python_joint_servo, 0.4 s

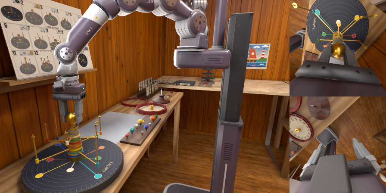R joints 66 11 37 115 0 17 -38, 178 -446 297, 0 0 -100, -47 -88 0, 94. L joints 47 62 21 55 0 42 -122, 410 562 194, 0 0 -100, 97 26 0, 41. Torso joints 932. Base. Camera -37 1040 426, 33 -91 -24, -94 -34 0
right.servo_j([1.150, 0.193, 0.647, 2.013, 0.002, 0.288, -0.659])
right.gripper.move(0.094)
left.servo_j([0.821, 1.077, 0.363, 0.967, 0.005, 0.732, -2.138])
left.gripper.move(0.041)
torso.move(0.932)
base.move(0.000, 0.000, 0.000)

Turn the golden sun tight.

left.servo_j([0.821, 1.067, 0.369, 0.976, -0.005, 0.719, -2.833])
left.gripper.move(0.036)
